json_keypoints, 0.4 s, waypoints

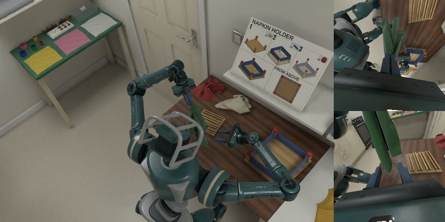R 372 -45 920, -15 92 -37, 99 16 0, 46. L 347 112 1139, -17 -38 -91, 92 -40 0, 2. Base. Camera -430 -529 2369, 43 45 -78, 59 -80 -14
{"right": {"points": [390.1, -155.1, 963.7, 340.0, -50.0, 919.8, 404.9, -39.8, 919.5]}, "left": {"points": [367.1, 158.3, 1248.0, 357.4, 107.9, 1139.0, 336.9, 116.8, 1139.0]}, "base": [0.0, 0.0, 0.000]}

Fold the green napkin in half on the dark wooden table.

{"right": {"points": [410.8, -144.0, 966.0, 352.2, -41.9, 925.9, 416.0, -26.3, 925.9]}, "left": {"points": [376.8, 158.4, 1248.1, 357.4, 110.7, 1139.0, 338.5, 124.0, 1139.1]}}
